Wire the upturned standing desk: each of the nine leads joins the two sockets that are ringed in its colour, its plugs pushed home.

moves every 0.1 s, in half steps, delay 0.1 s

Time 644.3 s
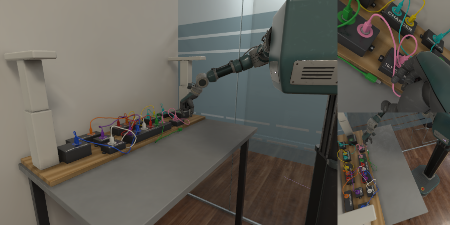C515 R526581550505599487422512561021t515522624i515572625m507544574r490540566l479539559e616497522

R510534500
R502518497500500500500
hold
hold
R501498496
R499500494
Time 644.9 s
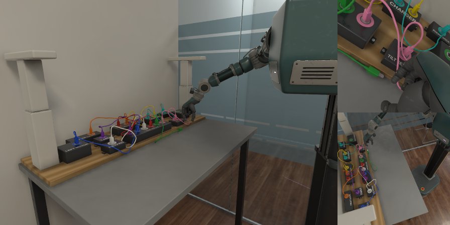C515 R527587550503599485422512561021t515522624i515572625m507544574r490540566l479539559e616499522

R483504483496500495500
R468510473492500490500
R461522473491500489500
R466532479492500490500
R478530487
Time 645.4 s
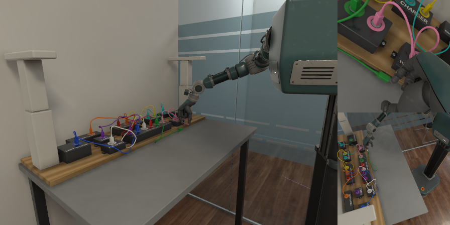C515 R521591546509597480423520560021t515522624i515572625m507544574r490540566l479539559e612507521

R489522492499500497500
R498516496
R499510497
R501504498
hold
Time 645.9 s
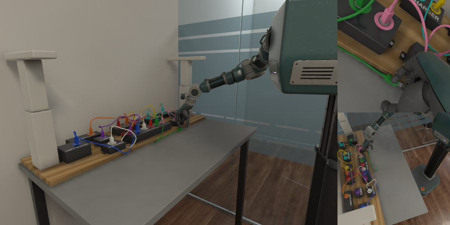C515 R519596545511597479423522560020t515522624i515571625m507544574r490540566l479539559e607513520

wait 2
R501500498i500501500
R502502497
R506500495
R508500491i500502501
R512498489
R514498488
